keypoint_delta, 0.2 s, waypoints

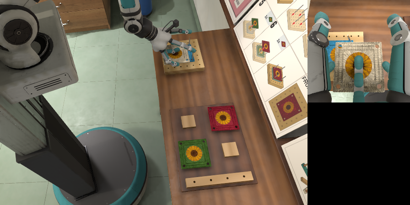R 55 817 770, 69 72 6, -54 56 -63, 93, tips 0 -94 146, 86 -28 147, 38 51 146, 3 -4 135, -62 -20 146. Camera 1755, -5 85 53, 100 6 0

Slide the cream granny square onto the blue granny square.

R493498549491508494509491511t500500500i499500500m487489499r500500500l515509499
